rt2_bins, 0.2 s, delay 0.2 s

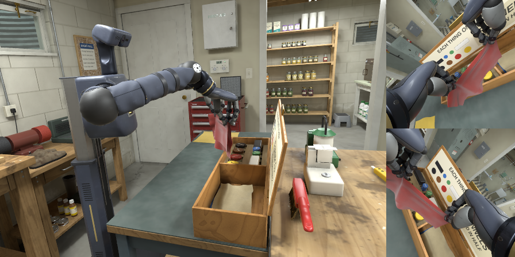R 544 -284 237, 14 2 -99, 94 31 13, 0, tips 15 34 124, 21 47 125, 6 50 125, -13 47 122, -27 49 109. L 519 -125 236, 14 2 -99, -97 22 -13, 0, tips 17 -43 124, 22 -54 127, 3 -48 126, -12 -47 122, -28 -49 110. Base. Camera 431 -1129 432, -2 97 -25, 100 0 -7

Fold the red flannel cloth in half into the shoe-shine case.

0 128 128 128 128 128 128 255 128 128 128 128 128 128 128 128 128 128 128 128 128 128 128 128 128 128 128 128 128 255 128 128 128 128 128 128 128 128 128 128 128 128 128 128 128 128 128 119
